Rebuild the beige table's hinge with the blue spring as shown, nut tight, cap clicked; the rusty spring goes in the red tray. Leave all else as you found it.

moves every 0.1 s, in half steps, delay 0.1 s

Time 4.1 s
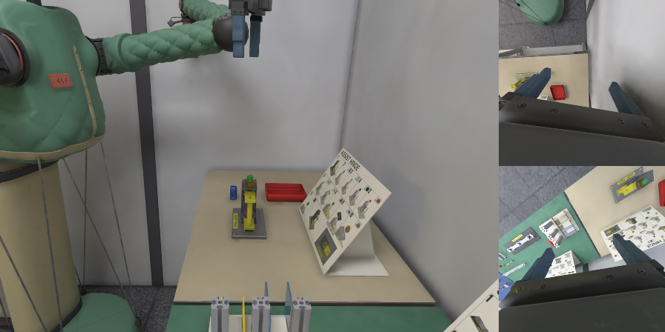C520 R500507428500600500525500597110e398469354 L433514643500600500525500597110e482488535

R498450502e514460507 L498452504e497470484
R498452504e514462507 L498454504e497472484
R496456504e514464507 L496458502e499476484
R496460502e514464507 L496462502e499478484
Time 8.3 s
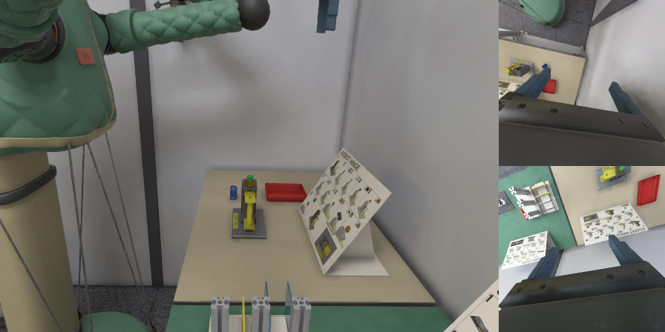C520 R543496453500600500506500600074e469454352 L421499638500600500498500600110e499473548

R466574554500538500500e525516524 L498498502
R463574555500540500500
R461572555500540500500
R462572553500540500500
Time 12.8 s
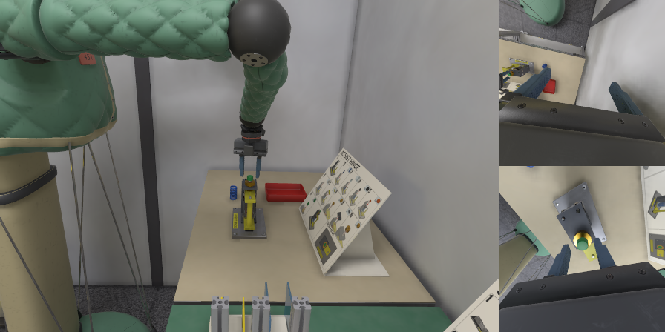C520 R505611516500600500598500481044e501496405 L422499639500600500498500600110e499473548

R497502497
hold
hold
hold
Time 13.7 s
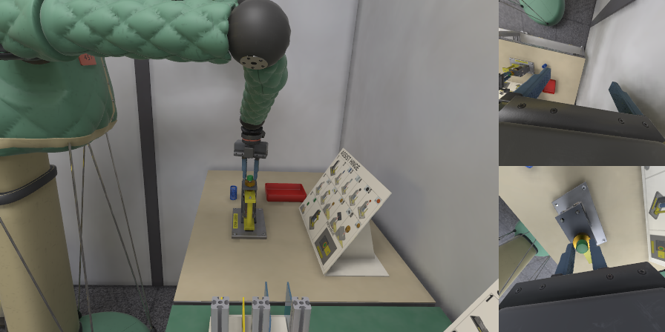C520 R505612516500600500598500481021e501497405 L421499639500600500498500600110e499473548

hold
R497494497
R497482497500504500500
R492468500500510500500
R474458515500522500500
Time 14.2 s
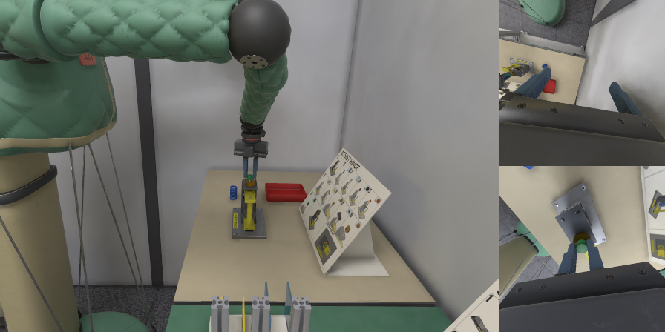C520 R505609516500600500598500478021e501496404 L421499639500600500498500600110e499473548

R452458532500530500500
R429472552500536500500
R412488565500540500500
R405500569500540500500e512524576
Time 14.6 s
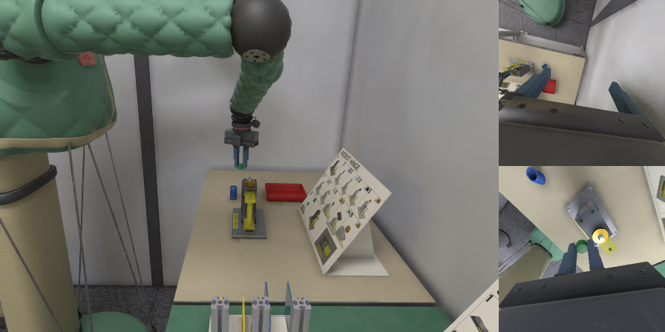C520 R492604526500600500589500455021e502495413 L421499638500600500498500600110e499473548

R405504569500540500500e509524582
R405518567500542500500e506538585
R413538559500540500500
R432564547500540500500
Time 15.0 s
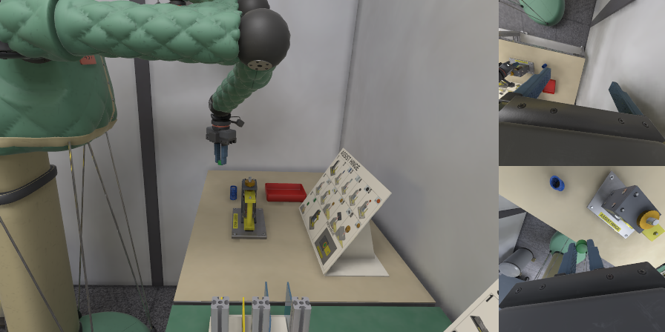C520 R473608540500600499573500431021e504501430 L421499639500600500498500600110e499473547

R450590532502542500500
R474606515502542500500
R489612506502540498500e486594517
R496614499500540498500
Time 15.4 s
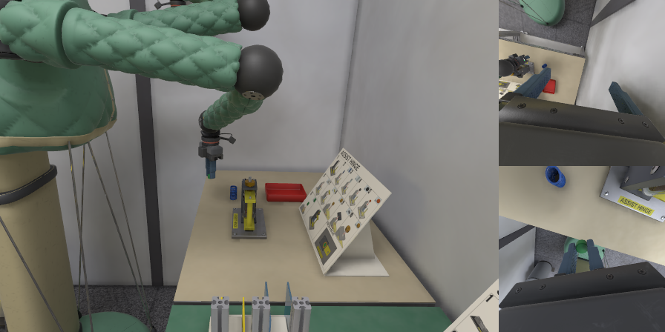C520 R467629545500600500549500413021e502520437 L421499638500600500498500600110e499473547

R497610497500540498500
R497602497500536500500
R498588498500532500500e479574504
R498560498500522498500
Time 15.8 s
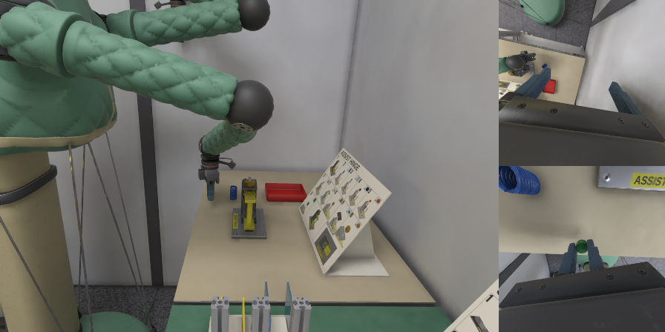C520 R467651545499600499525500403021e498538438 L421499639500600500498500600110e499473547

R498534498500514498500
R498514498
hold
hold
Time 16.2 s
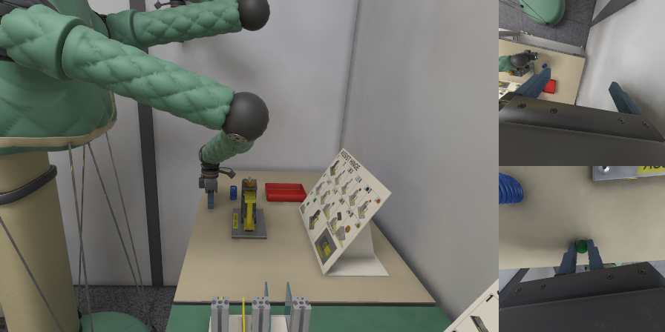C520 R467655545500600500519500402021e496541438 L421499638500600500498500600110e499473547

hold
R498498498500500500537
hold
hold
hold
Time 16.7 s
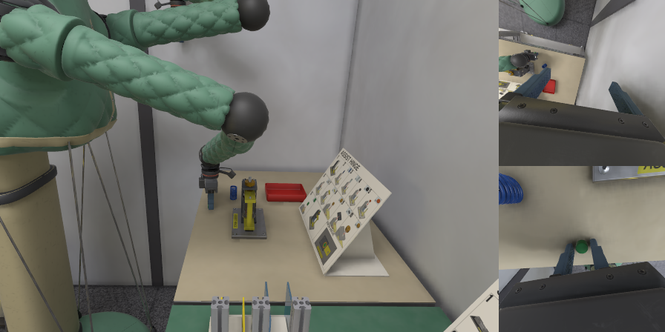C520 R467656545500600500519500402053e496541438 L421499639500600500498500600110e499473547

hold
hold
R498488500500502500500
R498470500500508500500
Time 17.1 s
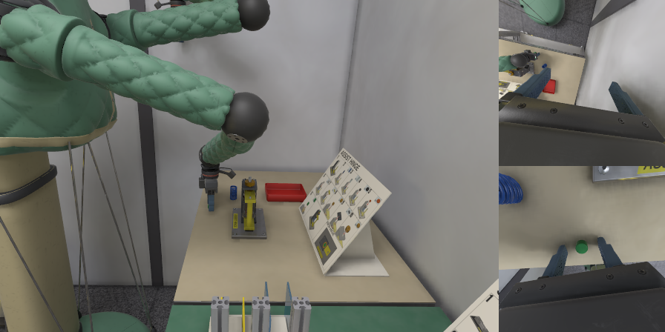C520 R467655545500600500518500402058e496541438 L421499638500600500498500600110e499473547

R498442500500518498500
R498414498500528498500e512464482
R498394498500534500500e515454479
R498388500500536500500e513456478
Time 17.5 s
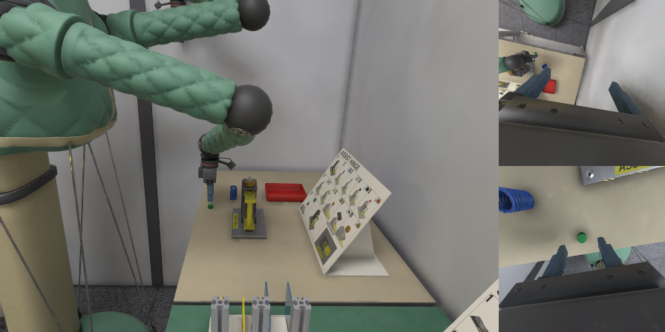C520 R467639545501600500501500400058e499534434 L421499638500600500498500600110e499473547

R498388498500538500500e511458476
R503388495500538500500e512452474
R514390485500538502500
R530396474500536500500
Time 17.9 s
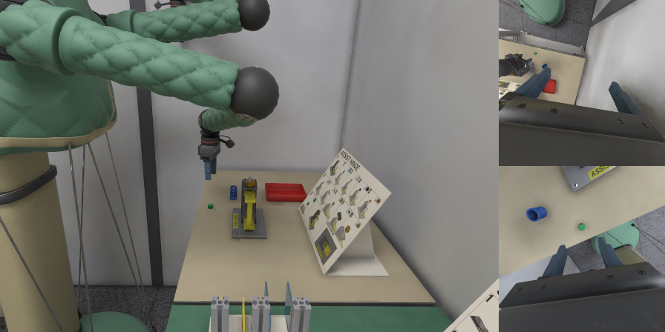C520 R468617544500600500474500403058e501524429 L421499639500600500498500600110e499473547

R550420458500536500500
R570440444500538500500
R580468436500538502500e494482417
R589484430500538500500e491484420
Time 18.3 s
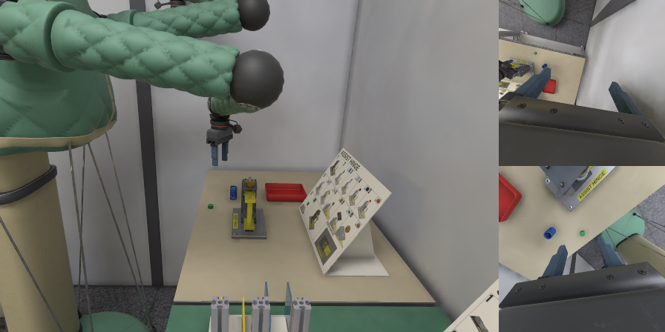C520 R481604534500600500450500414058e501517414 L421499638500600500498500600110e499473547

R589494431500536500500
R586498433500536500500
R579506438500536500500
R561522448500532500500
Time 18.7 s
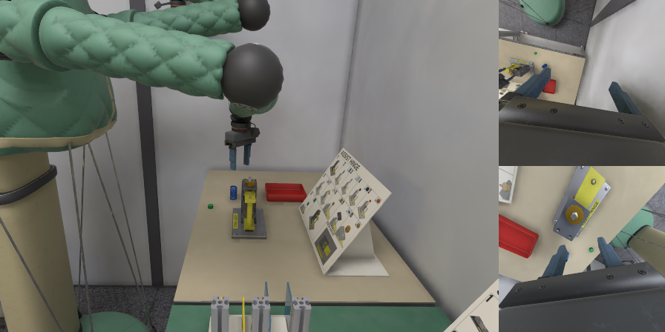C520 R499604520500600500429500430058e498516399 L421499638500600500498500600110e499473548

R540540466500528500500
R518554483500524498500e494534501
R503554495498520498500
R496536499500512500500
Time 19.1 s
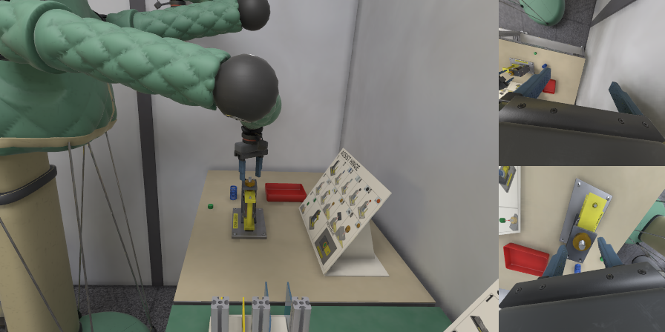C520 R505614516500600500418500443058e497521396 L421499638500600500498500600110e499473548

R498518500500508500500
R498506498
hold
hold
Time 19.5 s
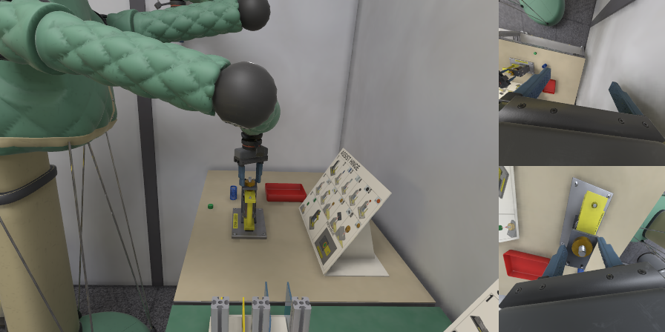C520 R505617516500600500416500446058e496523396 L421499638500600500498500600110e499473548

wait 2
R498496500500500500460
R498496500500500500460
R497496497500500500460
R497498497500500498464
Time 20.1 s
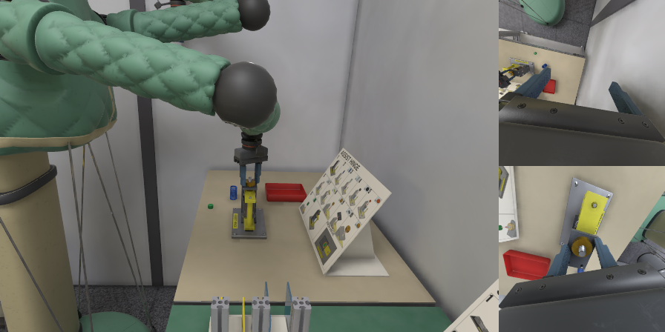C520 R505617516500600500416500446034e497523396 L421499639500600500498500600110e499473548

hold
hold
R498498498500484500500
R498498498500460500500
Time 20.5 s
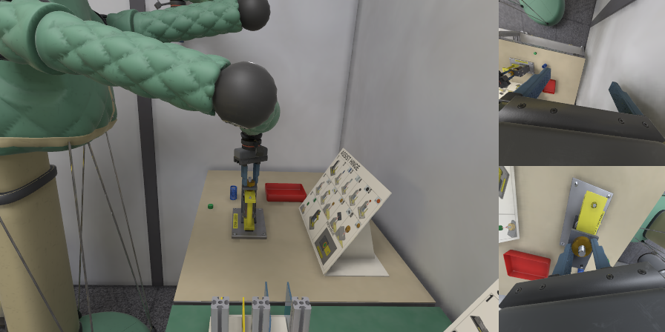C520 R505617516500600500416500446034e497523397 L421499639500600500498500600110e499473548

R498498498500430500500
R498498498500408500500e508476512
R498498498500394500500
R498498498500388500500
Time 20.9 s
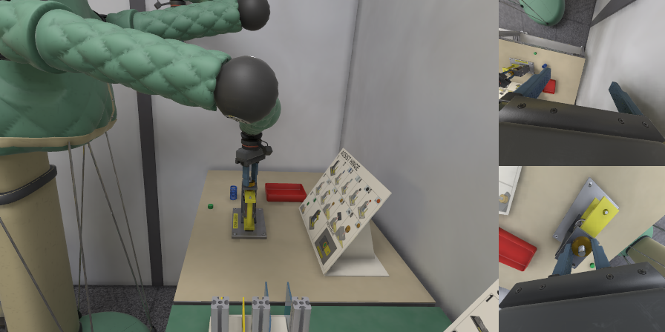C520 R505617516500600500455500411034e498518398 L421499638500600500498500600110e499473548

R498498498500388500500e507476514
R497498497500386500500
R497498497500388500500e507474514
R498498498500390500500
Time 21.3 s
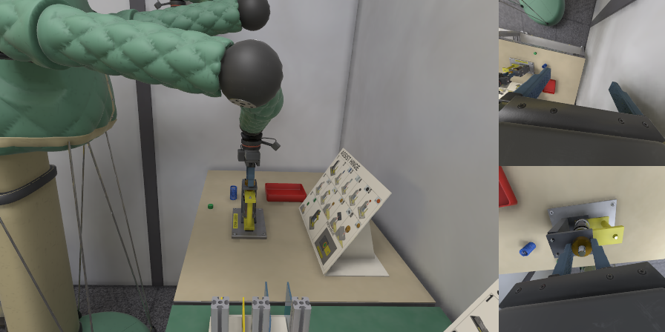C520 R505617516500600500533500406034e499512400 L421499638500600500498500600110e499473547

R498496498500390500500
R498496498500388500500e506478520
R498496498500386498500
R498496498500386498500
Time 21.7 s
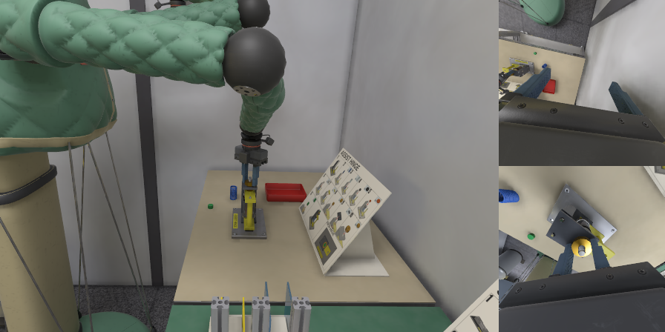C520 R505617516500600500590500457033e500506403 L421499638500600500498500600110e499473547

R498496498500388500500
R498496498500386500500e504484517
R498496498500386498500
R498498500500388500500e504482517
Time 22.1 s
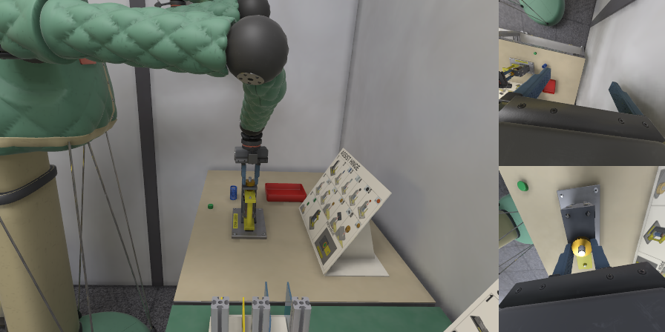C520 R505617516500600500594500534033e501502405 L421499638500600500498500600110e499473548

R498498498500386500500
R496498499500386500500
R497498497500388500500e503490515
R497498497500390500500
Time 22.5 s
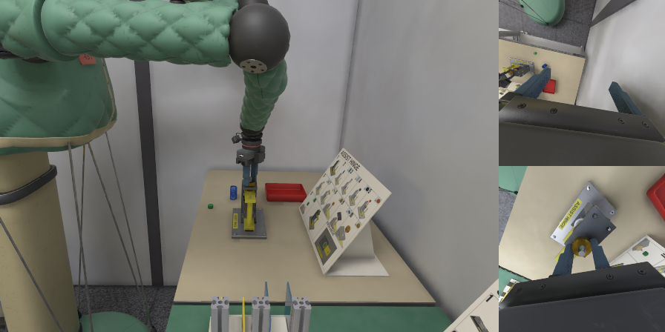C520 R505617516500600500541500591033e502497407 L421499639500600500498500600110e499473547

R497498497500388500500
R497498497500388500500e502494511
R497498497500386500500
R497498497500388500500e502490517
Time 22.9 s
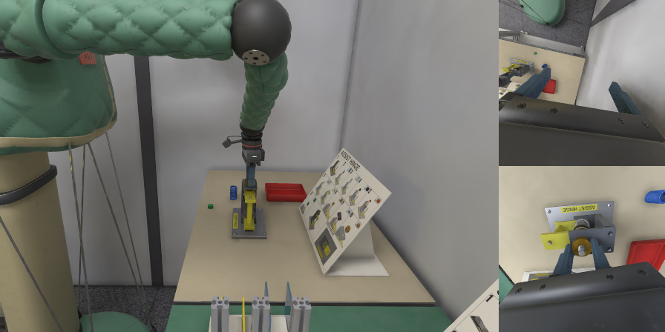C520 R505617516500600500463500593033e502494409 L421499639500600500498500600110e499473547

R497498497500400500500
R497498497500416500500
R497498497500440500500
hold
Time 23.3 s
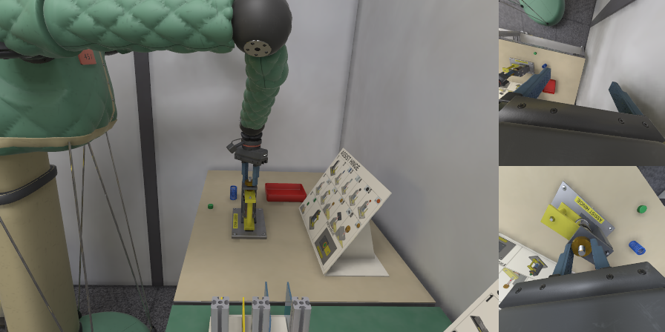C520 R505617516500600500413500550033e502492411 L421499639500600500498500600110e499473547

R497498497500492500500
hold
hold
R497498497500502500514
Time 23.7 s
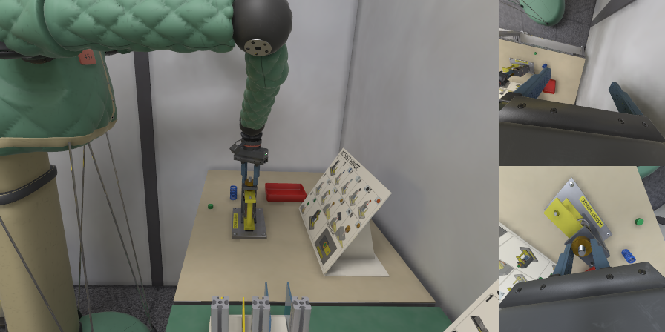C520 R505617516500600500410500543033e502491411 L421499638500600500498500600110e499473547

hold
hold
hold
R498496498500516500500
R500496498500540500500
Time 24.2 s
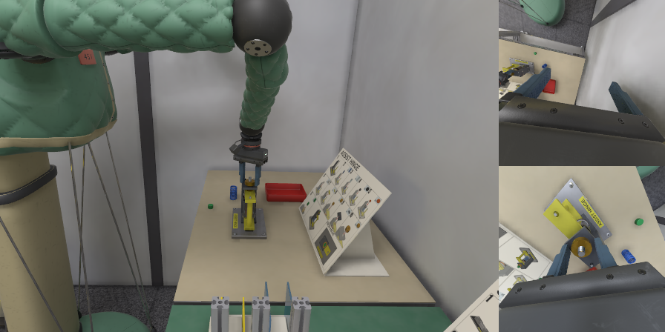C520 R505617516500600500411500545047e502492411 L421499638500600500498500600110e499473547

R498496498500568500500e500514498
R498498498500592500500
R498498500500608498500
R496500499500612500500e499528496
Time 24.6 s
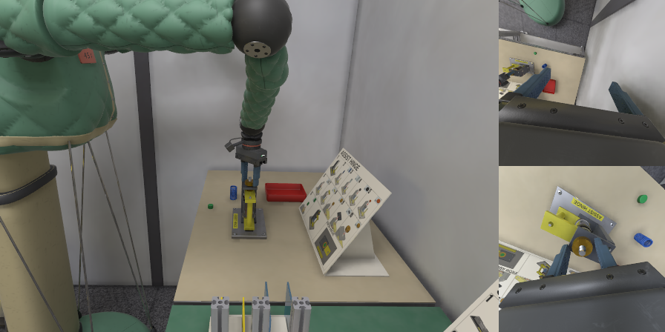C520 R505617516500600500445500584047e502494409 L421499639500600500498500600110e499473547

R496496499500614500500
R498496498500612500500
R498496498500614498500
R498498498500614498500e498526489
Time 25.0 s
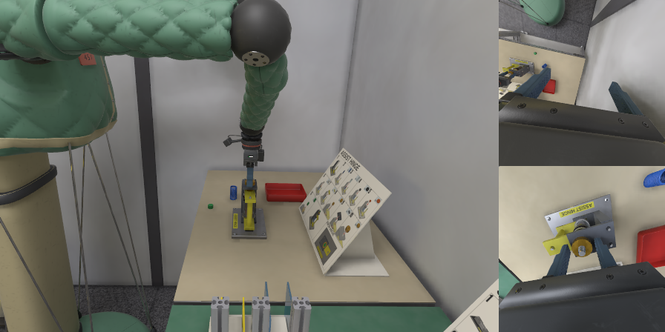C520 R505616516500600500523500597047e502498407 L421499639500600500498500600110e499473548

R497498497500612500500
R498496500502612500500e498524491
R498498500500614498500
R497498497500614498500
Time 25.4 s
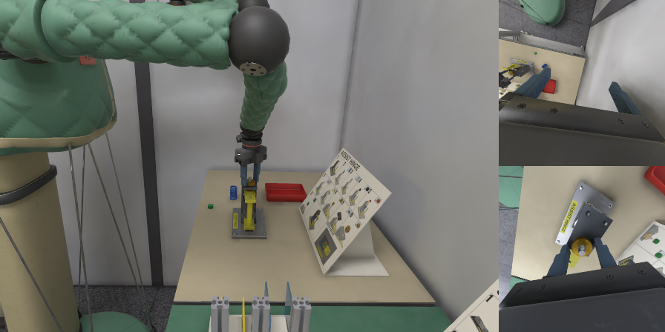C520 R505616516500600500586500552047e501501405 L421499639500600500498500600110e499473548

R497500497500614500500e496534489
R498496498502614500500
R498496498500612500500e497528495
R497498497500612500500
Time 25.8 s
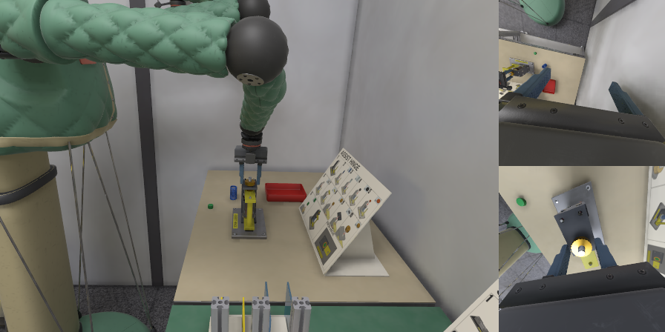C520 R505616516500600500596500474047e500506402 L421499639500600500498500600110e499473548

R498498500500612498500
R498498498500612498500e495532493
R496498499500612500500
R496498499500614500500
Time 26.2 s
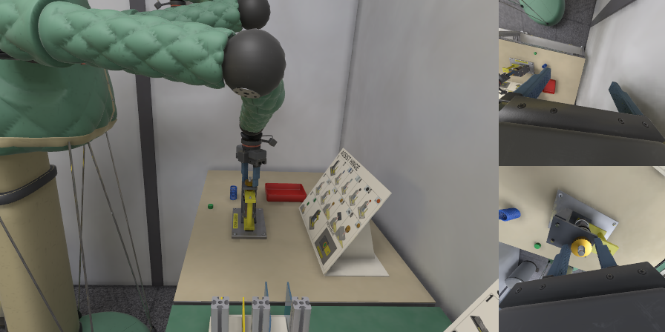C520 R505616516500600500548500412047e499512400 L421499638500600500498500600110e499473548

R498498498500612500500e493536492
R498498498500612500500
R498496498500614500500e493534494
R496498499500614500500
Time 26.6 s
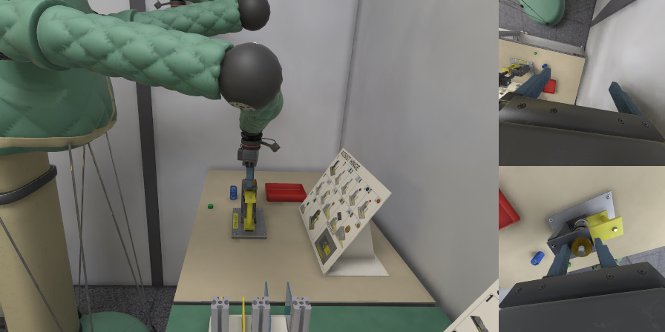C520 R505616516500600500470500405047e498518398 L421499639500600500498500600110e499473548

R498496500500602498500e494530499
R498498498500588498500
R498498498500560500500
R497498497500528500500
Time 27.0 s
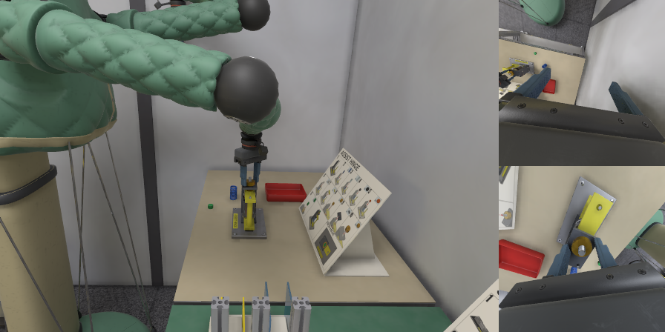C520 R505617516500600500417500444047e497523396 L421499639500600500498500600110e499473548

R498498498500508500500
hold
hold
R496496499500498500460
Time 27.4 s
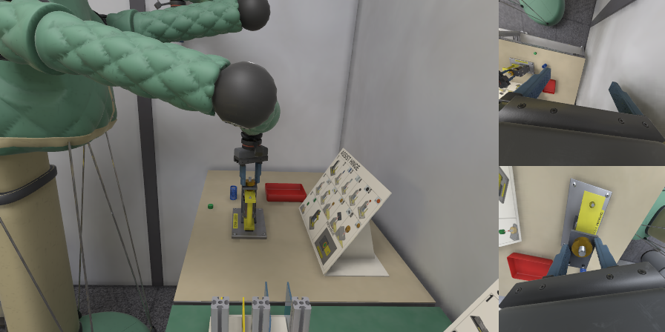C520 R505617516500600500413500451047e496523396 L421499639500600500498500600110e499473548

R496496499500498500460
R496496499500500500460
R498498498500500500460
R498498498500500500490
